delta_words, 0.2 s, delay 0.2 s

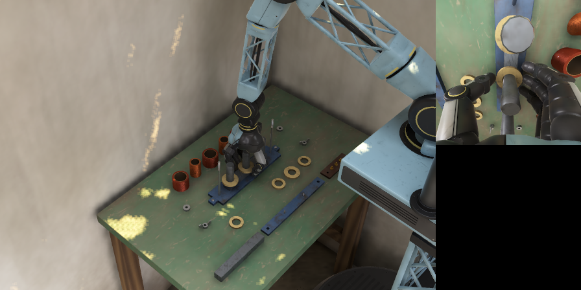R 86 1414 1344, 0 100 0, -74 0 68, 54, tips 0 -38 176, 30 36 178, 0 39 178, -30 36 178. Camera 2269, -1 70 71, 100 1 0

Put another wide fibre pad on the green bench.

R right 1 close 17t500507499i500497499m500495499r500497499
